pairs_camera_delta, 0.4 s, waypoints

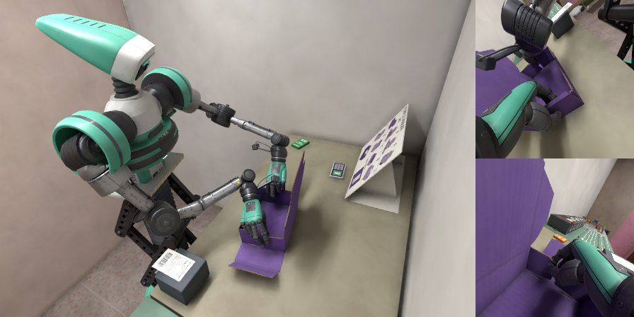R 93 273 925, 35 93 12, -22 21 -95, 0, tips 25 48 120, 22 58 127, 2 50 124, -10 43 56, -22 42 51. L 146 146 1115, 13 85 51, 34 -52 78, 6, tips 16 -39 122, 23 -59 124, 6 -60 123, -10 -43 54, -22 -42 51. Base. Camera 792, -10 -83 -55

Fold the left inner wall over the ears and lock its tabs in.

R: position x=-1 y=+10 z=+5 rotation rx=-0.2 ry=+0.6 rz=+0.0 grip=+1 thumb thumb_x=-5 thumb_y=+22 thumb_z=-12 index index_x=-3 index_y=-24 index_z=-10 middle middle_x=+4 middle_y=-11 middle_z=-7 ring ring_x=+0 ring_y=+0 ring_z=+0 little little_x=+0 little_y=+0 little_z=+0 | L: position x=+1 y=+16 z=+11 rotation rx=+5.4 ry=-0.7 rz=-0.6 grip=-6 thumb thumb_x=+0 thumb_y=-2 thumb_z=-1 index index_x=+0 index_y=-1 index_z=+0 middle middle_x=+0 middle_y=-1 middle_z=+1 ring ring_x=-1 ring_y=+1 ring_z=+2 little little_x=+1 little_y=+0 little_z=+1 | base forward=+0 left=+0 turn_left=+0.0
